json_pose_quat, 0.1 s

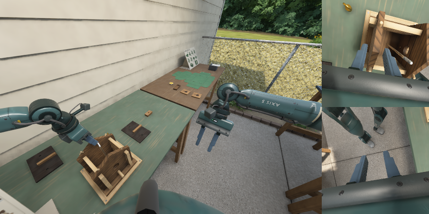R 333 -192 224, -38 33 -86, 65 76 0, 34. L 422 270 187, 19 -17 -97, -65 -76 0, 34. Base. Head -5 38. Camera 115 -7 592, 78 -7 -62, -9 -100 0
{"right": {"position": [0.333, -0.192, 0.224], "rotation": [0.246, -0.338, -0.904, -0.090], "gripper": 0.034}, "left": {"position": [0.422, 0.270, 0.187], "rotation": [0.047, 0.931, -0.342, 0.121], "gripper": 0.034}, "base": [0.000, 0.000, 0.000], "head": [-0.088, 0.664]}

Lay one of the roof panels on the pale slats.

{"left": {"position": [0.419, 0.277, 0.214], "rotation": [0.064, 0.928, -0.344, 0.125]}}
